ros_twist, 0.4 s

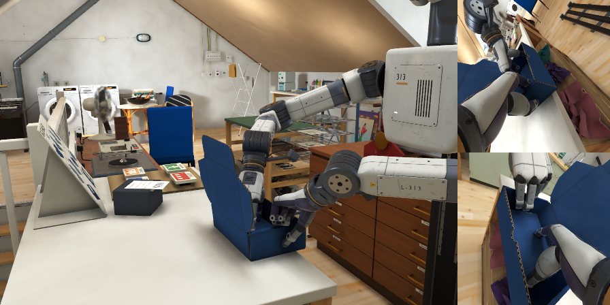R 586 -40 865, 2 1 -100, 61 79 3, 96, tips 15 -10 122, 23 106 124, 6 106 125, -10 40 67, -21 39 59. L 571 102 882, 35 -8 -93, -2 100 -9, 3, tips 14 -44 122, 23 -62 124, 6 -62 122, -10 -41 57, -22 -41 52. Base. Camera 969 810 1264, -35 -91 -22, -93 36 -3

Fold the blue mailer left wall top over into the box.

right_twist: {linear: {x: 0.000, y: 0.000, z: 0.000}, angular: {x: 0.00, y: 0.00, z: 0.00}}
right_gripper: {position: 0.096}
right_thumb: {thumb_x: 0.000, thumb_y: 0.000, thumb_z: 0.000}
right_index: {index_x: 0.000, index_y: 0.000, index_z: 0.000}
right_middle: {middle_x: 0.000, middle_y: 0.000, middle_z: 0.000}
right_ring: {ring_x: 0.000, ring_y: 0.000, ring_z: 0.000}
right_little: {little_x: 0.000, little_y: 0.000, little_z: 0.000}
left_twist: {linear: {x: 0.000, y: 0.001, z: -0.022}, angular: {x: 0.24, y: 0.02, z: 0.09}}
left_gripper: {position: 0.000}
left_thumb: {thumb_x: 0.002, thumb_y: -0.002, thumb_z: -0.005}
left_index: {index_x: 0.000, index_y: 0.004, index_z: -0.001}
left_middle: {middle_x: -0.001, middle_y: -0.008, middle_z: 0.006}
left_ring: {ring_x: -0.002, ring_y: -0.003, ring_z: -0.003}
left_little: {little_x: 0.000, little_y: 0.000, little_z: 0.000}
cmd_vel: {linear: {x: 0.000, y: 0.000}, angular: {z: 0.000}}
